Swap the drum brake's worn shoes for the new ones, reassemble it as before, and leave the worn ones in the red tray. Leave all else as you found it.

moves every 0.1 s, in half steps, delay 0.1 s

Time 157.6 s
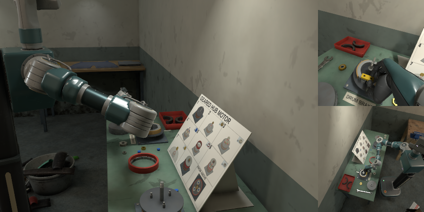C520 R477638550493590544598498519003t518533606i518559608m506544567r490541560l478541554e480588445

R498508502
R498506500
R498506500
hold
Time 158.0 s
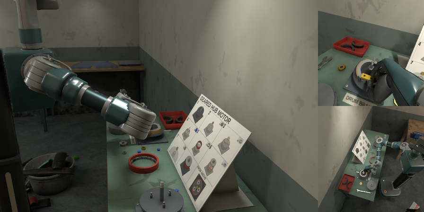C520 R477640550494589544598497518003t518533606i518559608m506544567r490541560l478541554e479589445

hold
hold
Rt500501500i500498499m500500501
Rt500501500i500499500m500500501
Rt500499500i500501500m500500499
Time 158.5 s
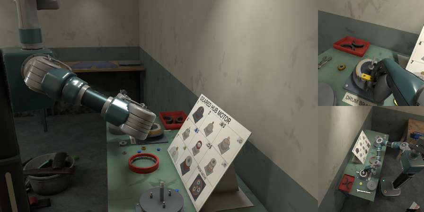C520 R477640550494589544598497518003t518533606i518559608m506544567r490541560l478541554e479589445

Rt500498500i500502500m500500499
Rt500497500
R498500502t500497500i500503500
Rt500499500
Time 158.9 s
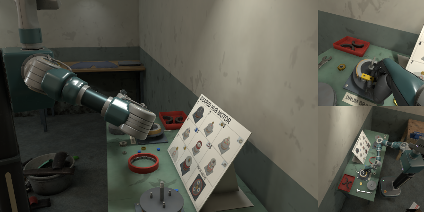C520 R477640550494589544598497518007t518531607i518560608m506544566r490541560l478541554e479589445

Ri500503500
R498498502i500503500
R498490502i499503501
R498484504504500500500t499502500i499501501m500499508r500499506l501498505
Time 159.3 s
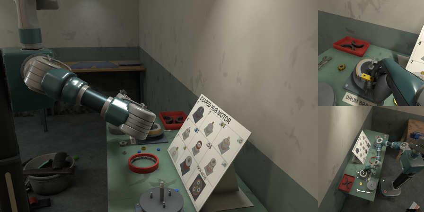C520 R477640550494589544598497518008t519530607i518562607m506544566r490541560l478541554e480589445

R493490509518498506500t499504498i500496498m500499507r500499505
R491498513527496511500t500509496i502491495m500500502r500500502l500500501
R493498507519496508500t500502500i501497500m500501502r500500502l500500501
Rt500501502i500498502e501494492
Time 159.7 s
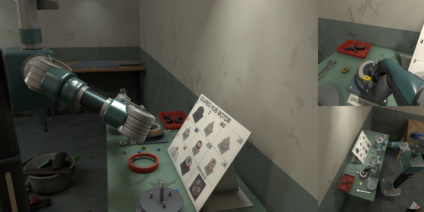C520 R476638552489583555598500519000t518536604i519557605m506543572r490541564l479539558e478590440

Ri500498502
R498500502t500502501i500496501
R498500502t500503500i500495500
Rt500504500i501495500
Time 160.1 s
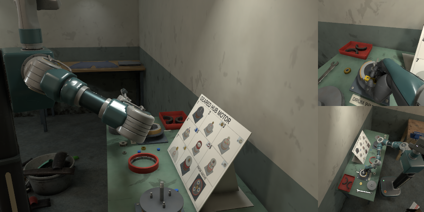C520 R476638553489582556598500520000t518536607i519555608m507544574r490540566l479539559e478590441

Rt500504500
R498502500t500504500i500498500
R498508500t500502499i500499499
R498516500t500503498i500496498m500500498r500500498l500500498
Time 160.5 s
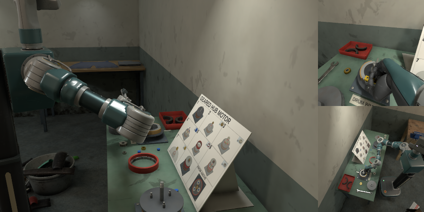C520 R476638553489582556598500520000t518540607i519552608m507544574r490540566l479539559e478590440

R498522502t501511493i502488492m500500497r500500497
R498528500t502518488i504482487m500500497l501500497
R496534500t502521486i504481486m500500497r500500497
R498538500m500500497r500500497l501501497
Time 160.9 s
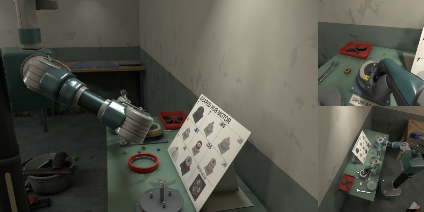C520 R476639553489581557598499520000t519540605i520550606m507544571r491540563l479539557e478591440

Rm500500497
R498536500m500500497r499500497l500500498
R498526500m500500497l500500498
R498516500m500500497r500501497l500500498
